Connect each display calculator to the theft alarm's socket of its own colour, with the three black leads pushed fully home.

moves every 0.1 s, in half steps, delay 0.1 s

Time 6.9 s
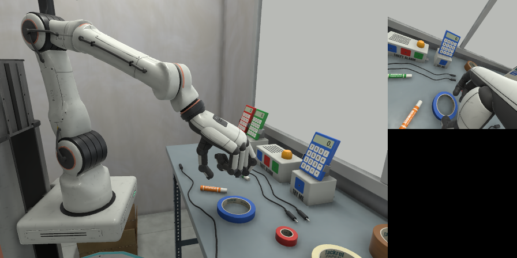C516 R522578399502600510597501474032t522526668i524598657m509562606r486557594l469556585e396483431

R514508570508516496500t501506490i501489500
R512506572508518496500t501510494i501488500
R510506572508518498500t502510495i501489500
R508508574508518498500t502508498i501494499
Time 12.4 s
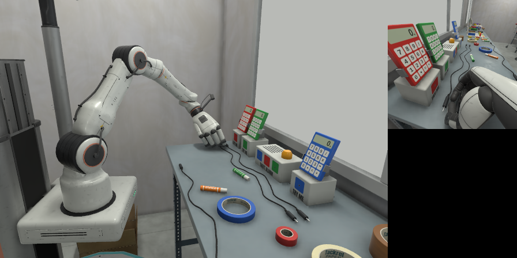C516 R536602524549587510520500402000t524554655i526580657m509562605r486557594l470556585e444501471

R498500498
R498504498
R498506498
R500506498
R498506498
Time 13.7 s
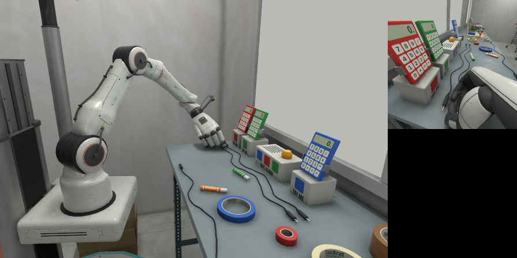C516 R536604524549587510520500402000t525554654i526580657m509562605r486557594l470556585e444502472

R488496494500506500500
R474496491502510500500
R460496487502510500500
R447496482500512500500
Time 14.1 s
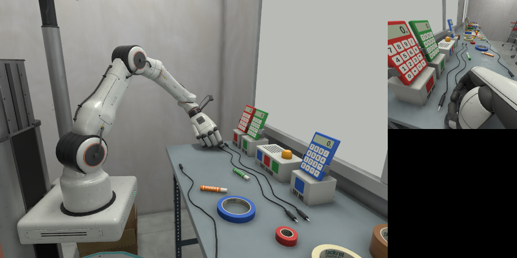C516 R532603522550586508516501401000t525553654i526580657m509562605r486557594l470556585e443501472

R443494480500514500500
R449494480500512502500
R476478489
R506464500498498502500
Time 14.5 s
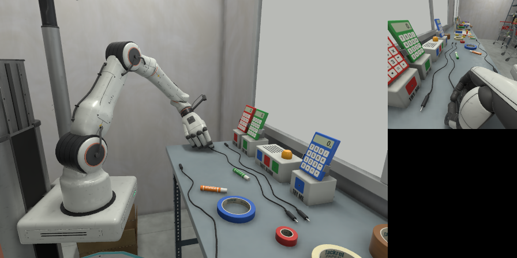C516 R521601518550586504507501400000t524553654i526580657m509562605r486557594l470556585e438498469

R534472509498494500500
R550490510500494500500
R556498512500492500500
R556498514500490500500
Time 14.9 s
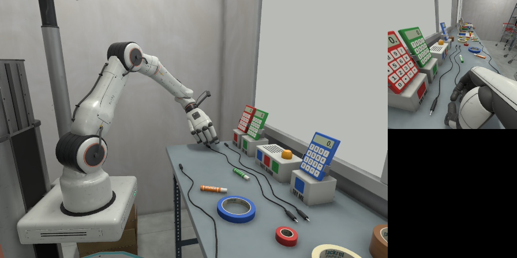C516 R529598521549587506511500401000t524553654i526580657m509562605r486557594l470556585e441499469

R556498514500490498500
R554500512502492498500
R544510511502494498500
R532522507500494498500
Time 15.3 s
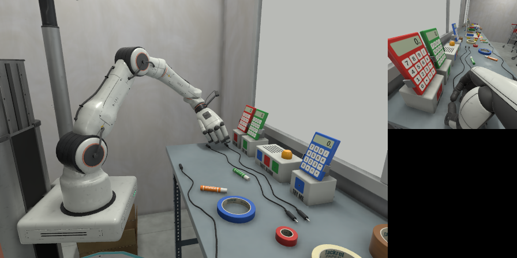C516 R542598524549587509518500402000t524553654i526580657m509562605r486557594l470556585e446503472

R516524503
R502518500
R488508496502504500500
R480502493502508500500
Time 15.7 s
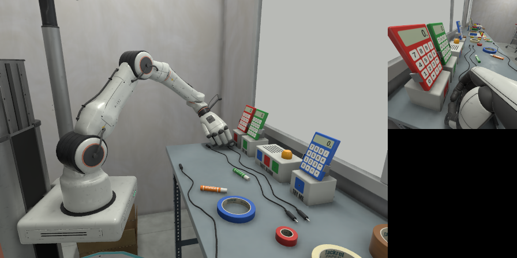C516 R544603525549587509518500402000t524553654i526580657m509562605r486557594l470556585e449506474

R470498489500510500500
R466498487500512500500
R470498491500512500500
R476498493500510500500
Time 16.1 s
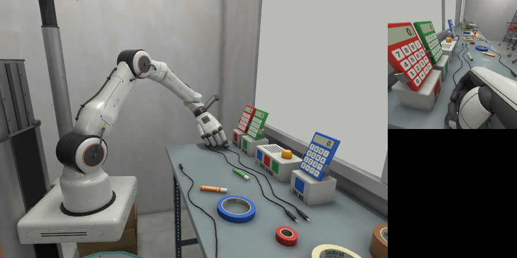C516 R539603523550587506511500401000t524553654i526580657m509562605r486557594l470556585e447505474

R486498494
R496498496500502500500
hold
hold
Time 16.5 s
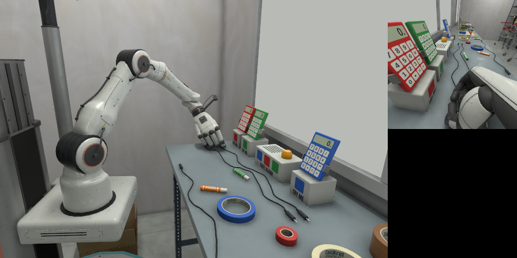C516 R536603522550587504508500400000t524553654i526580657m509562605r486557594l470556585e446505474

hold
hold
hold
R498484498t500494500i499506500l499500500
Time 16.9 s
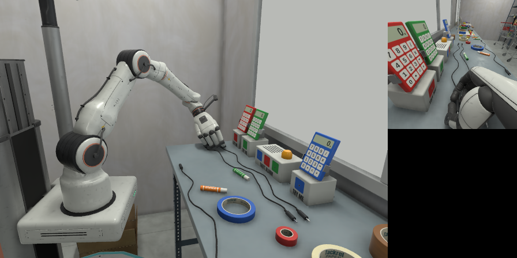C516 R536603522550587504508500400000t524553654i526580657m509562605r486557594l470556585e446505474

R496468498500496502500t500491500i499509500
R494456494500486504500l500499500
R492454490500476506500l501500500
R492458490498468506500
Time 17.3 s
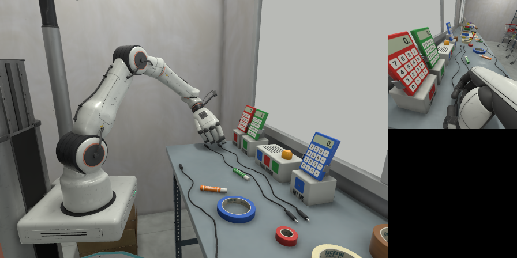C516 R536596522547588507515500401008t524545654i525588657m509562605r486557594l469555585e444502471

R492466490498464508500
R490472490496464508500
R488474490496464508500
R488478490496466508500
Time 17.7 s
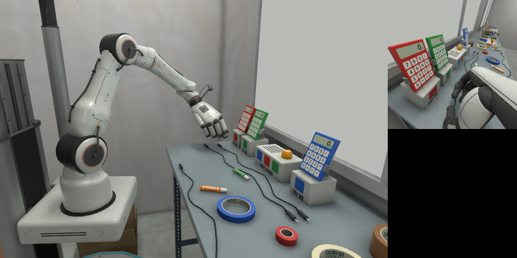C516 R533590520538591517541500409009t524544654i525589657m509562605r486557594l470555585e438493460

R488480488496466506500
R486482488496466506500
R486484486494464506500
R484488489494464506500
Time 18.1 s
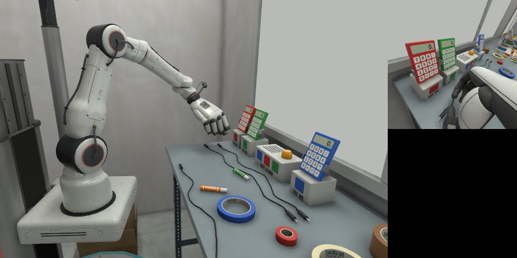C516 R530586519528593523564500423009t524544654i525589657m509561605r486557594l470555585e432487450

R482492489494466506500
R482494487492466506500
R482496487492464504500
R480498489494464504500
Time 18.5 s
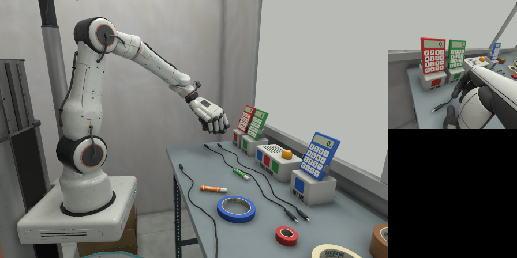C516 R526585517516596524583500444009t524544654i525589657m509561605r486557594l470555585e427484442

R480502489492464504500
R482504489492466502500
R484506491492466502500
R484508491492464502500
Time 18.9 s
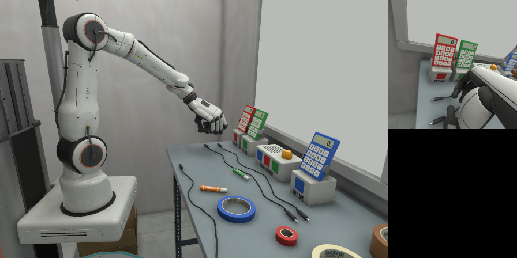C516 R521586514507597521595500468009t524544654i525589657m509561605r486557594l470555585e422483435

R484512491492464502500
R486512490492464502500
R486514490492466500500
R488514492494468498500
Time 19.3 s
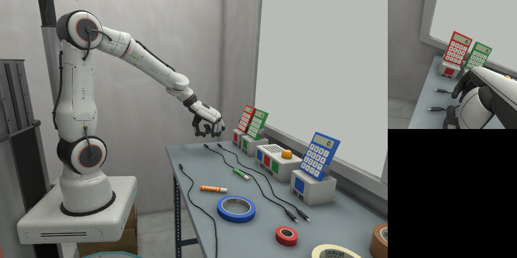C516 R517590512500599515600500499009t524544654i525589657m509561605r486557594l470555585e419482430

R488514494494472500500
R492510494496480500500
R494506496498486500500
hold
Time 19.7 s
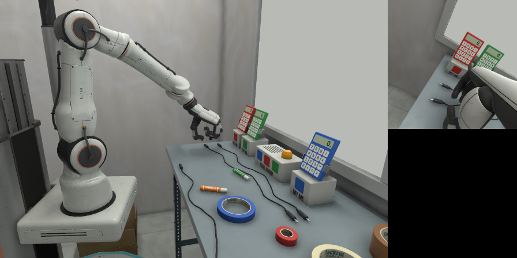C516 R515592512498599511599500515009t524544654i525589657m509561605r486557594l470555585e419482430

hold
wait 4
R500500498
hold
hold
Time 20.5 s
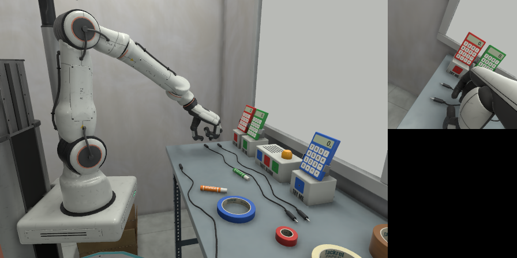C516 R515593511498599511599500517009t524544654i525589657m509561605r486557594l470555585e419482429

R500498498
R500498500
R500502506500496500500
R500508512498490498500
R503520522500484498500
R503528528500480500500
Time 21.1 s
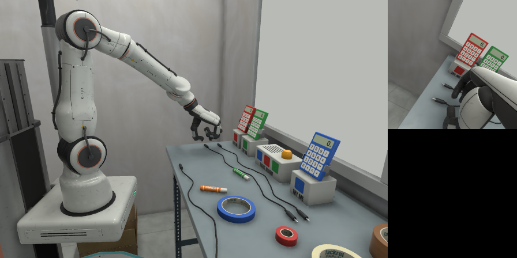C516 R515594513498599510598500520009t524544654i525589657m509561605r486557594l470555585e420482431

R503530522500484500500
R500526510502492500500
R500520500
R500512498
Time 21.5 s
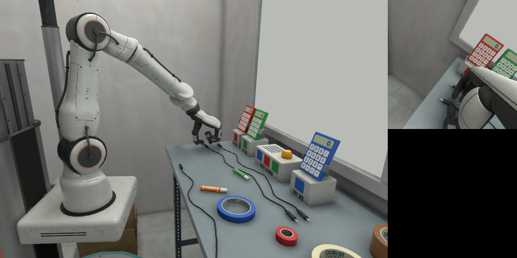C516 R516600518497600509595500531009t524544654i525589657m509561605r486557594l470555585e425483435

R498510498
R498508498
R500504498
hold
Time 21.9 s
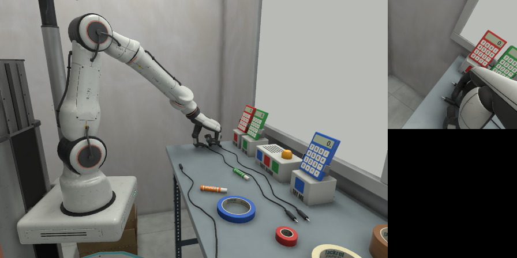C516 R516603518497599510595500531009t524544654i525589657m509561605r486557594l470555585e426483436

hold
hold
R498500498
R498504498
R500506498
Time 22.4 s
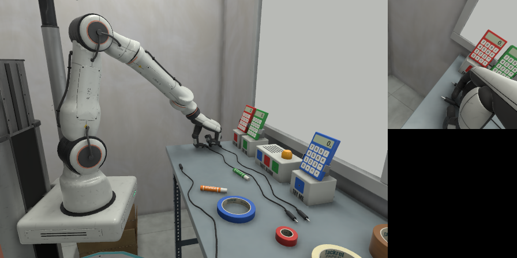C516 R516604518497599510595500531009t524544654i525589657m509561605r486557594l470555585e426483436

R500506498
R498498498i499500500
Rt500500501
R500498498
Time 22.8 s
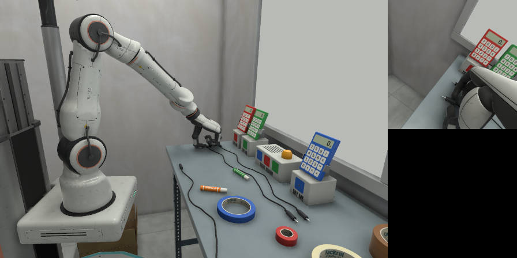C516 R516604518497599510595500531009t524544654i525589656m509561605r486557594l470555585e426483436

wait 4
R500500498
R500502498
hold
Rt500503500i500497500
Rt500505500i501495500
R500502498
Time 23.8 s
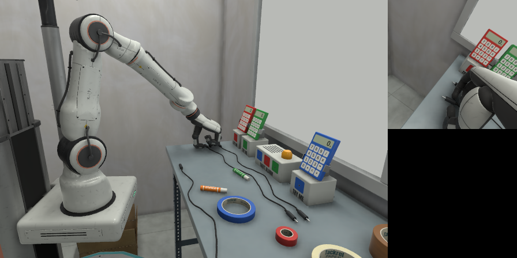C516 R516604518497599510595500531008t524545654i525588656m509561605r486557594l470555585e426483436

Ri501495500
R498502498t500502500i500496500
Ri500496501
Rt500502501i500496501
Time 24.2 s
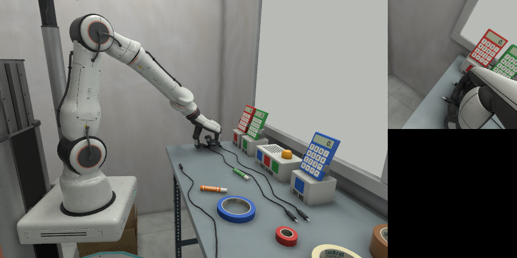C516 R516604518497599510595500531000t524550654i526581656m509561605r486557594l470555585e426483436

R500504498t500503501i500496501
R498504498t501504498i501496498r500500499l500500499
Rt502513493i503488492m500500496r500500496l500501497
R498504498t503522487i504479486m500500495l501500496
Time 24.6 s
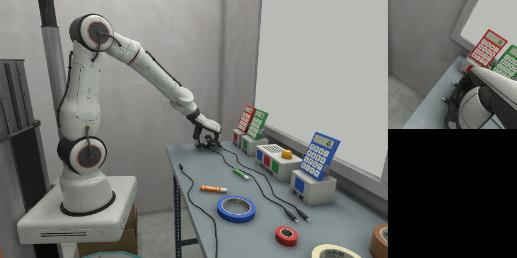C516 R516604518497599510595500531000t524551655i526579657m509561605r486557594l470556584e426483436

Rt503523487i504478486r500500496l501501496
Rt503523488m500500495r500500496l501501496
Ri503478487m500500496r500500496
Rm500500496r500501496l500501497
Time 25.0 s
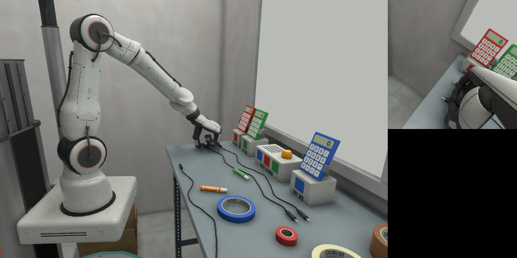C516 R516604518497599510595500531000t525553653i527578655m509561599r486557588l470557580e426483437

Rm500500496r500501496l500501497
hold
R500496496m500500496r499501496l500501497
R502484496500502500500m500501496l500501497
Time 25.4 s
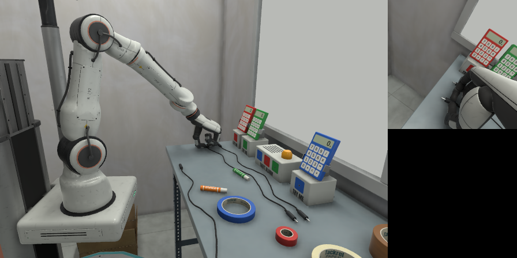C516 R516604518497599510595500531000t524554653i527578655m509562594r486558584l470558576e426483437

R504464492500506500500
R511440484500512500500t504523487i504478486m500502498r500502498l500501498
R519420473500516500500
R523410463500520500500
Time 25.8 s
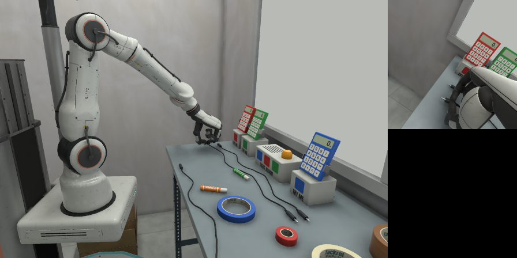C516 R517597516497599510596500526000t524553653i527578656m509563590r486559580l469559573e423483434

R527406457498522500500
R529406455498522500500
R528406453498520500500
R528406451498520500500
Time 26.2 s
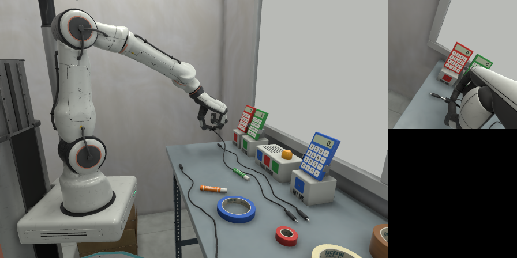C516 R523577508499599511599500511000t524553653i526578656m509564589r486560580l469560572e417482427

R528404451498522500500
R528404451498522500500
R528406451500522500500
R530406451498522500500
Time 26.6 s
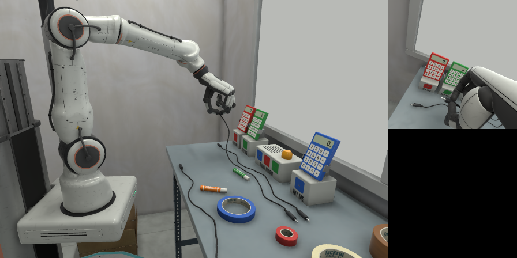C516 R529557498501599511600500495000t524553653i526578656m509564589r486560580l469560572e414481425

R528408451498522500500
R524406451498522500500
R516404453498522500500
R501402460498522500500
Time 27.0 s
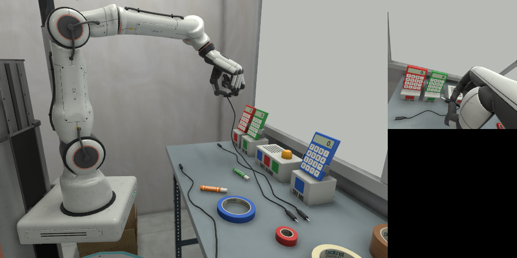C516 R536534486503599511597500476000t524553653i526578656m509564589r486560580l469560572e415481425

R481408475498522500500
R452430508498522500500
R431454540498524500500
R428482566498524500500
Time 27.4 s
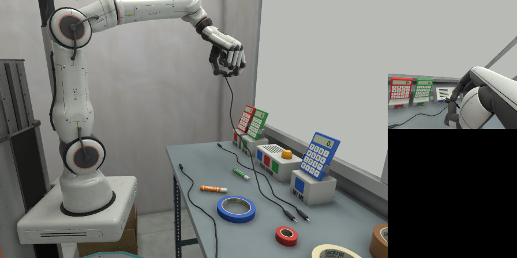C516 R529516485505599510592499460000t524553653i526578656m509564589r486560580l469560572e415481426

R435500582500522502500
R441514590500522504500
R447520592500524504500
R451532590500524504500
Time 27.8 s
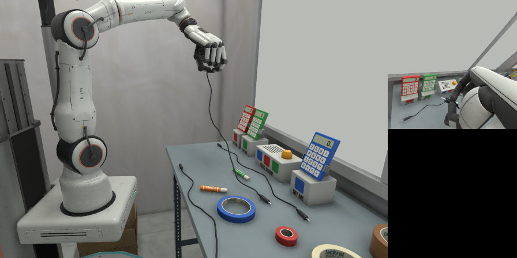C516 R515516503508599509583499444000t524553653i526578656m509564589r486560580l469560572e420482434

R459546577500522502500
R477570543500522502500
R498588504500522502500
R519590465502520502500
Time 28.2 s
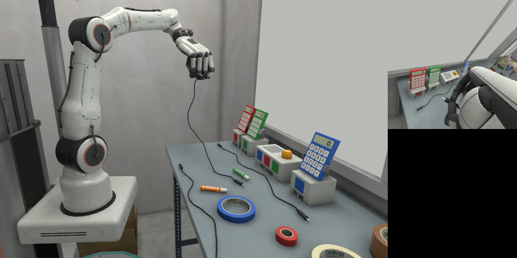C516 R509526516509599507573499431000t524553653i526578656m509564589r486560580l469560572e424484442

R530578443502520502500
R536572431500520502500
R536570431500520500500
R536572429500522500500
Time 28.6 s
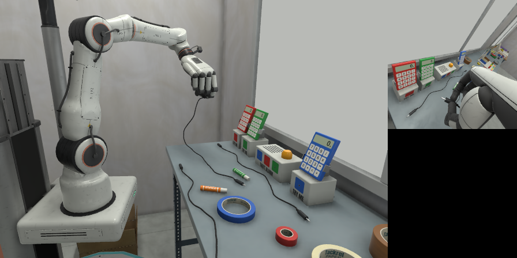C516 R516547503509599507560500420000t524553653i526578656m509564589r486560580l469560572e425483439

R536568429500520500500
R538570429498520498500
R538570429498520498500
R536570429498522500500
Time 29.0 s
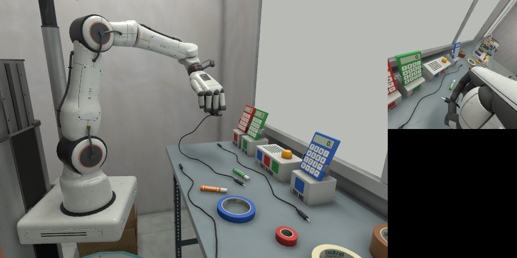C516 R524563488510599505546500411000t524553653i526578656m509564589r486560580l469560572e427484438

R534568429500522500500
R536570429500520498500
R534568429498520498500
R532564433498518498500
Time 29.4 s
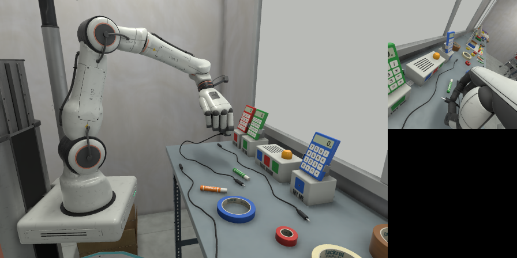C516 R531577474510599504533501406000t524553653i526578656m509564589r486560580l469560572e431484439

R528556441500516498500
R519540457500512498500
R511524472498508500500
R506508486
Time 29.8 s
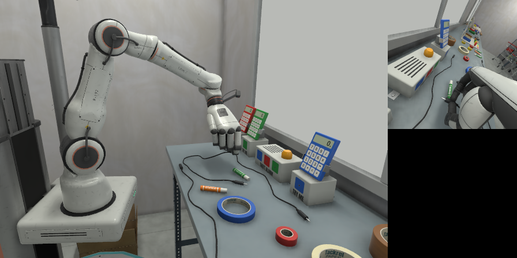C516 R537590461511599503521500402000t524553653i526578656m509564589r486560580l469560572e438486440

hold
hold
R498498500
hold
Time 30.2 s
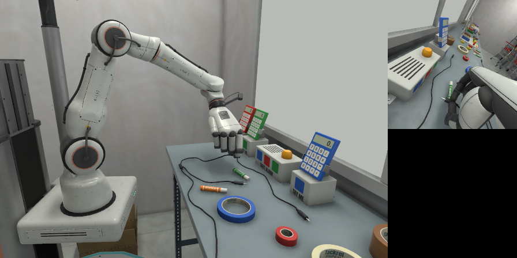C516 R538591460511599502520500402000t524553653i526578656m509564589r486560580l469560572e439487440

hold
R506502500500502498500
R518506501
R536510503500504500500
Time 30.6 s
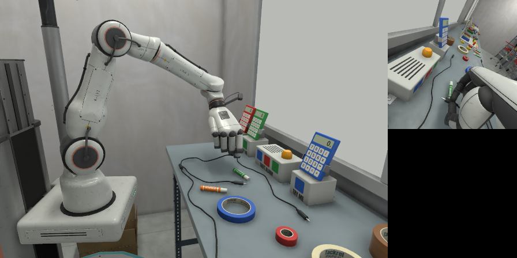C516 R539591461512599502519499402000t524553653i526578656m509564589r486560580l469560572e440487441

R552512506502506500500
R558512508
R556506510
R542500509
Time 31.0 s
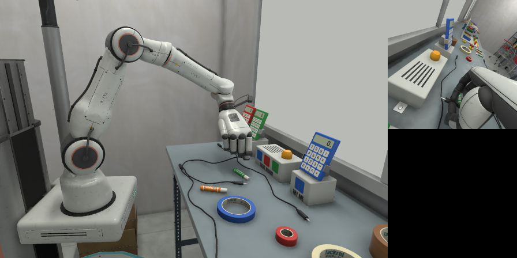C516 R550594463511599502516500401000t524553653i526578656m509564589r486560580l469560572e451493446

R526498503500500498500
R514496502
R510496502
R506496500
